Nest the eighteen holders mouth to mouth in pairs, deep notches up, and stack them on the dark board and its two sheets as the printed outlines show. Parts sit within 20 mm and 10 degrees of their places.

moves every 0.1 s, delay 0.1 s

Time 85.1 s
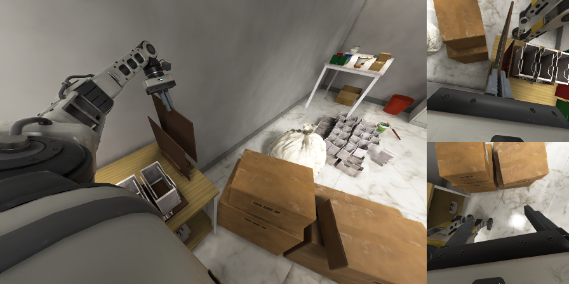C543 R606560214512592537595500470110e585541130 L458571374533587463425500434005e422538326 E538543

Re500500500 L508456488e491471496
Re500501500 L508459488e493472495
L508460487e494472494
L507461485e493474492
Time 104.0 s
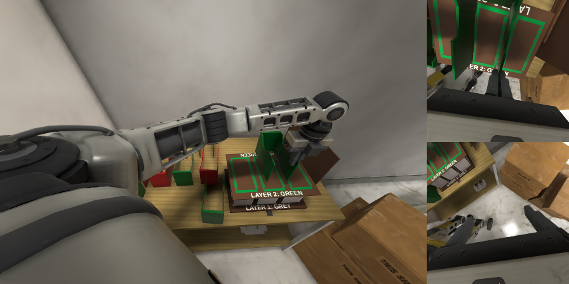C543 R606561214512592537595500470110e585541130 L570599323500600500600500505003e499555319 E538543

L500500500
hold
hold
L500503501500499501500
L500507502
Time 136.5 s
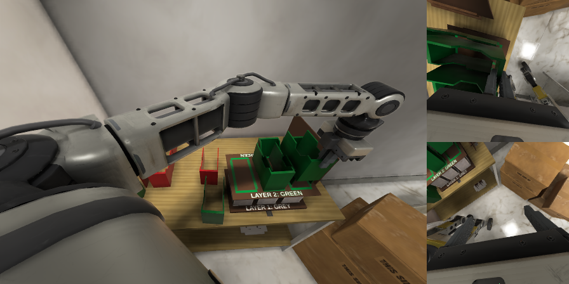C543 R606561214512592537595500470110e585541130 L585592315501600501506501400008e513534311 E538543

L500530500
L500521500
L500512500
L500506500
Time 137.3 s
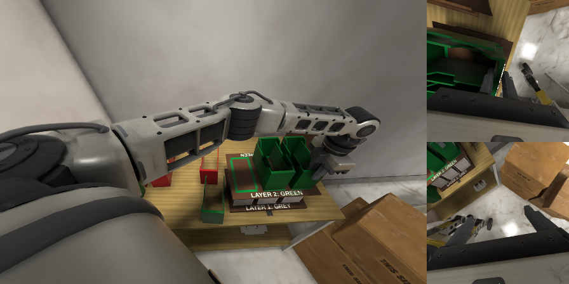C543 R606561214512592537595500470110e585541130 L585604315501600501506501400019e513542310 E538543

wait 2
L500485500
L497470500500499500497
L482466499500492500500
L464472497500483500500
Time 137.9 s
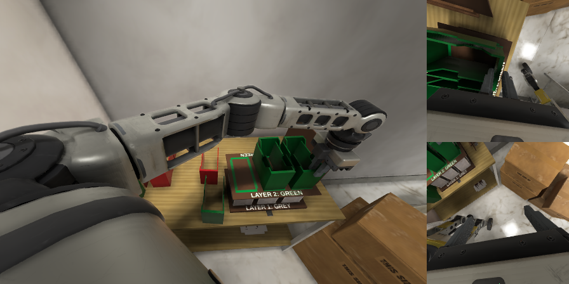C543 R606561214512592537595500470110e585541130 L584596315501600501508501400016e509538314 E538543

L449484497500474500500e454493537
L440497496499467500500e446499535
L437505495499463500500e445503529
L437509495499462500500
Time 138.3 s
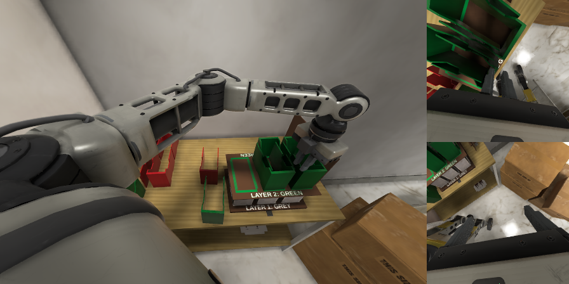C543 R606561214511592538596500470110e585541130 L565591314501600502541501409016e493536326 E538543

L438515495499464500500
L440523495498465501500
L444530495498467501500
L448536496499469501500
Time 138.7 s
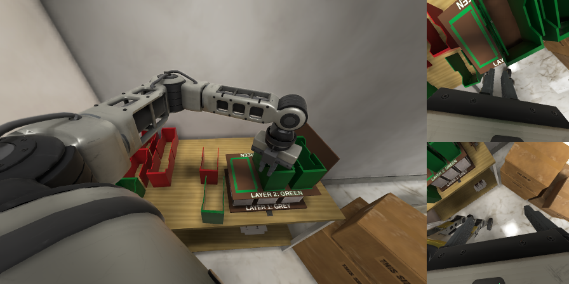C543 R606561214511592538596500470110e585541130 L539597312501600501582500442016e470541334 E538543

L452540496500471500500
L456540497500472500500
L465537497499480500500
L475532498499489501500
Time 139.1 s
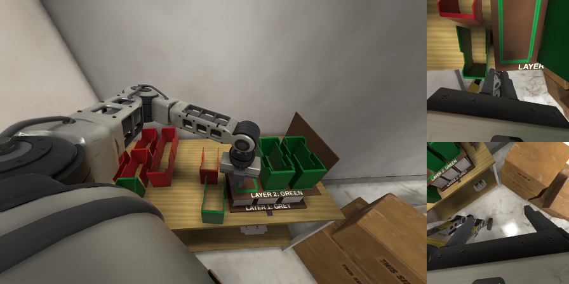C543 R606561214512592537595500470110e585541130 L516615310500600501599500487016e446550332 E538543

L486523499500495501500e490505497
L494515500
L498508500
L499504499
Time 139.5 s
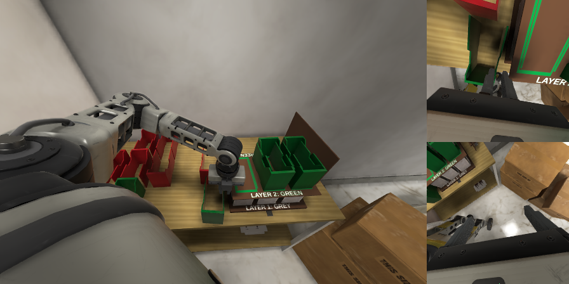C543 R606561214512592537595500470110e585541130 L510624310500600500600500494016e444552331 E538543

hold
hold
L501514500500501499500
L502529500
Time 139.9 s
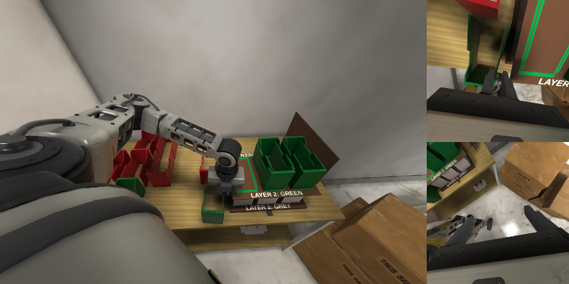C543 R606561214512592537595500470110e585541130 L510625310500600500600500494016e444552331 E538543

L501536500500501500500
L501534500
L500526500
L500516500
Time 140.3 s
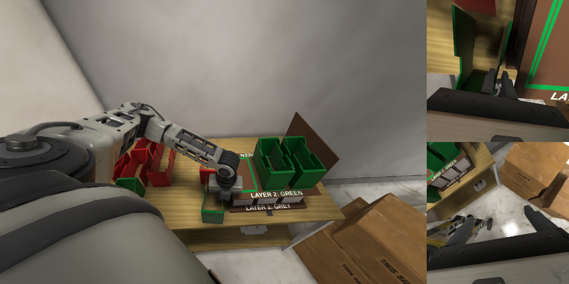C543 R606561214512592537595500470110e585541130 L511639310500600500600500492016e446558329 E538543

L500508500
L500504500
hold
hold
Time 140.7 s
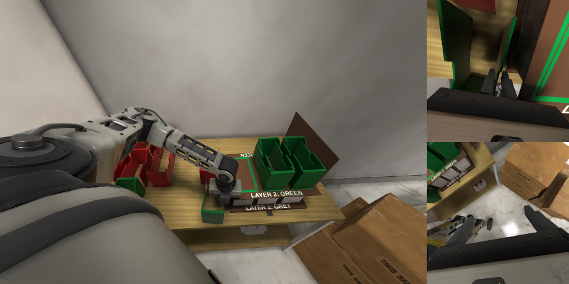C543 R606561214512592537595500470110e585541130 L511643310500600500600500492016e446561328 E538543

L500500500500500500484
hold
hold
hold
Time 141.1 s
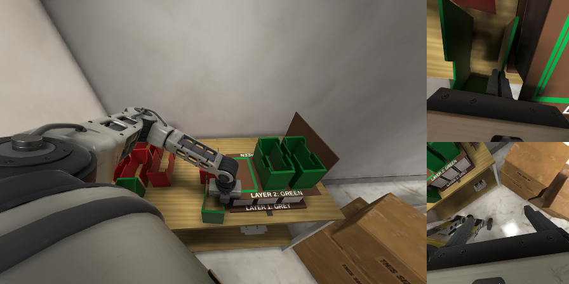C543 R606561214512592537595500470110e585541130 L511643310500600500600500492003e446561328 E538543

hold
hold
L500488500e499492503
L500476500e497487505
L500465501e495484505
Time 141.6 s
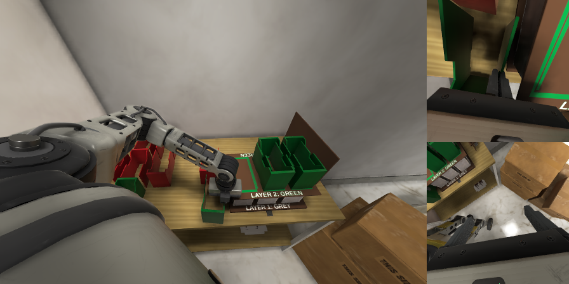C543 R606561214512592537595500470110e585541130 L511639310501600500600499492003e446558329 E538543

L500459500e494483505
L500457500e495481505
L500457500
L500457500
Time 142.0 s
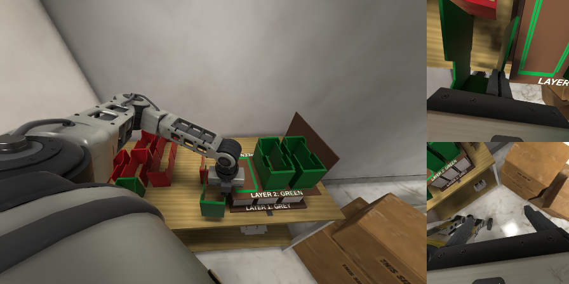C543 R606561214512592537595500470110e585541130 L510623310501600500600499492003e444552331 E538543

L501457501
L509457506500499500500
L519458512500498500500
L529465518499496501500
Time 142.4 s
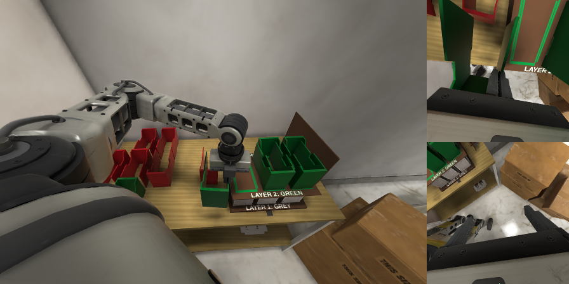C543 R606561214512592537595500470110e585541130 L513604311501600500600499493003e443545333 E538543

L536473522499495501500e531487506
L540478524500494500500e535489504
L540480525501494500500e534491502
L536486523500495500500e531493500
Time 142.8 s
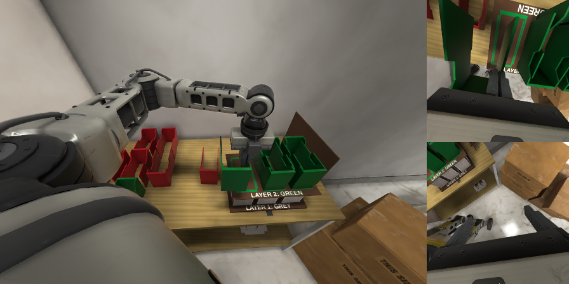C543 R606561214512592537595500470110e585541130 L531591322500600500600500502003e460539335 E538543

L531493519500497500500
L519501512
L508506505
L502506501
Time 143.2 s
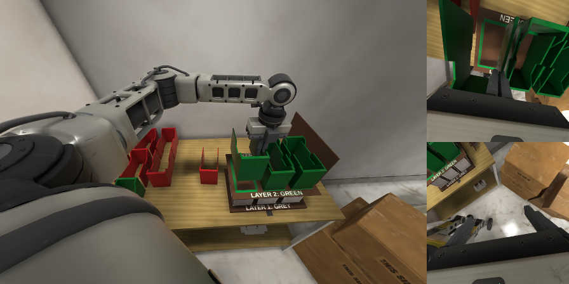C543 R606561214512592537595500470110e585541130 L539591328500600499600500505003e467538334 E538543

L501503500
hold
hold
hold
L499504501500499501500
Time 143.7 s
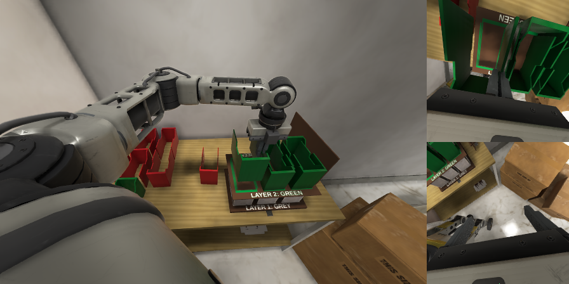C543 R606561214512592537595500470110e585541130 L540592328500600500600500505003e468538334 E538543

L498509501
L498519500
L499527500
L500532500
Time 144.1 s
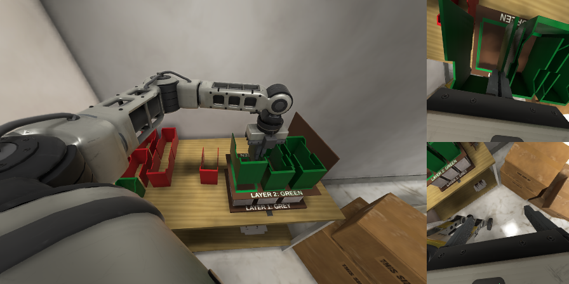C543 R606561214512592537595500470110e585541130 L539600328499600500600501506003e468542334 E538543

L500532500
L500525500
L500514500
L500506500
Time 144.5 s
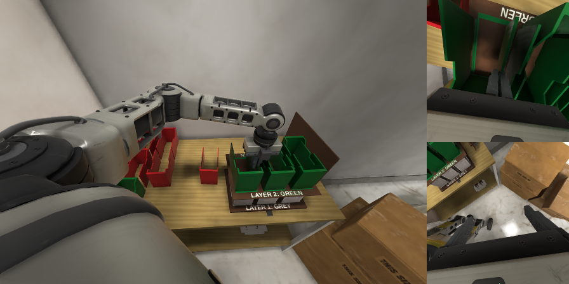C543 R606561214512592537595500470110e585541130 L539610328499600500600501506003e468547333 E538543

L500503500500500500511
hold
hold
L500501500
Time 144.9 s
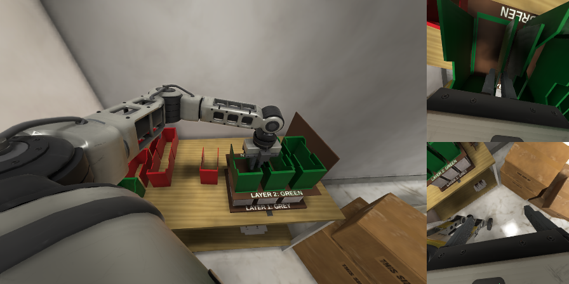C543 R606561214512592537595500470110e585541130 L539611328499600500600501506014e468548333 E538543

hold
hold
hold
L500488500
L500476500e500486503
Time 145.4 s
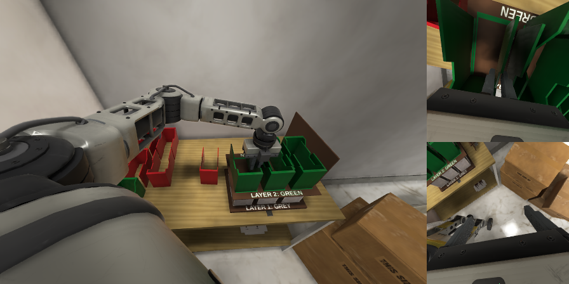C543 R606561214512592537595500470110e585541130 L539611328499600500600501506014e468547333 E538543

L500466500
L497462499500501501507
L483464500500504500500
L467472500500508500500
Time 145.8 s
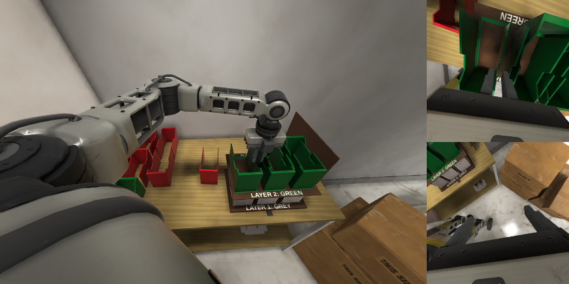C543 R606561214512592537595500470110e585541130 L539598328499600500600501505021e468541334 E538543

L454487500500514500500
L449500500500518500500
L447507500500519501500
L446509501499519501500
